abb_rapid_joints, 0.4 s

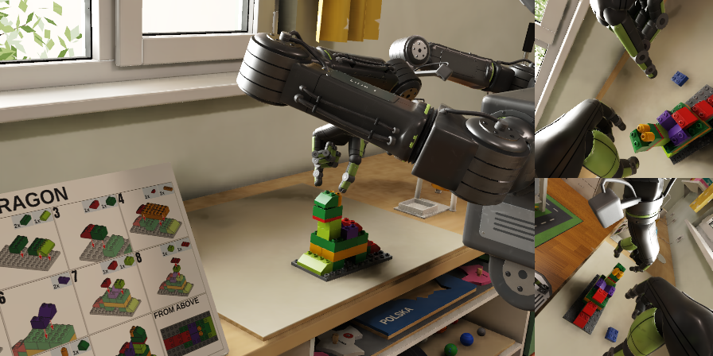R joints 93 41 -78 105 111 -69 -24, 418 -60 213, -1 0 -100, 4 100 0, 62, tips 15 -6 124, 15 99 126, 6 44 74, -10 40 66, -21 39 60. L joints 110 29 -97 128 73 -100 88, 392 104 185, -5 30 -95, -100 4 7, 28, tips 14 -17 124, 15 -77 125, 7 -43 67, -10 -41 59, -22 -40 53. Torso joints 307. Base. Camera -398 1085 558, 67 -69 -28, -70 -71 6
T_ROB_R: MoveAbsJ [92.7,41.3,-77.6,105.4,110.7,-69.1,-23.7], vmax, fine, tool0;
T_ROB_R: g_MoveTo 61.9;
T_ROB_R: Set_thumb [14.7,-5.6,124.4];
T_ROB_R: Set_index [14.7,99.0,125.7];
T_ROB_R: Set_middle [6.0,43.7,74.4];
T_ROB_R: Set_ring [-9.8,40.2,65.8];
T_ROB_R: Set_little [-21.0,39.3,59.5];
T_ROB_L: MoveAbsJ [109.8,28.8,-97.0,127.8,72.9,-99.6,87.8], vmax, fine, tool0;
T_ROB_L: g_MoveTo 28.5;
T_ROB_L: Set_thumb [14.3,-16.6,124.1];
T_ROB_L: Set_index [14.8,-76.7,125.4];
T_ROB_L: Set_middle [6.6,-43.4,67.2];
T_ROB_L: Set_ring [-10.2,-41.0,58.8];
T_ROB_L: Set_little [-22.1,-40.3,53.3];
Set_torso [306.8];
Set_base [0.0,0.0,0.0];

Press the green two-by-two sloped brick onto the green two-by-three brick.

T_ROB_R: MoveAbsJ [92.7,41.3,-77.7,105.4,110.6,-69.0,-23.8], vmax, fine, tool0;
T_ROB_R: g_MoveTo 61.5;
T_ROB_R: Set_thumb [14.4,-5.9,124.0];
T_ROB_R: Set_index [14.8,99.1,125.6];
T_ROB_R: Set_ring [-9.9,40.1,65.8];
T_ROB_R: Set_little [-20.8,39.3,59.1];
T_ROB_L: MoveAbsJ [107.2,40.9,-91.2,132.1,77.7,-90.6,86.3], vmax, fine, tool0;
T_ROB_L: g_MoveTo 29.0;
T_ROB_L: Set_thumb [14.3,-16.0,124.0];
T_ROB_L: Set_index [14.8,-77.7,125.4];
T_ROB_L: Set_middle [6.6,-43.4,73.2];
T_ROB_L: Set_ring [-10.1,-40.2,64.8];
T_ROB_L: Set_little [-21.4,-39.4,58.5];
Set_base [0.0,-0.1,0.0];
